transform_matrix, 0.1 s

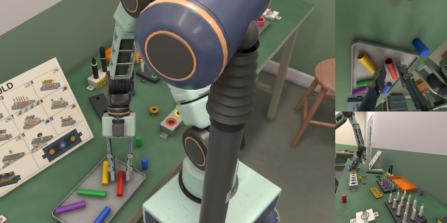R 309 59 32, -37 39 -85, -72 -70 0, 31. Base. Camera -313 525 1051, 48 -52 -70, -73 -68 1
matrix: 0.592 -0.716 -0.370 0.309 -0.604 -0.698 0.385 0.059 -0.534 -0.005 -0.846 0.032; gripper: 0.031
base: 0.000 0.000 0.000

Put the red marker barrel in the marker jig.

matrix: 0.594 -0.716 -0.367 0.309 -0.604 -0.698 0.384 0.059 -0.531 -0.006 -0.847 0.030
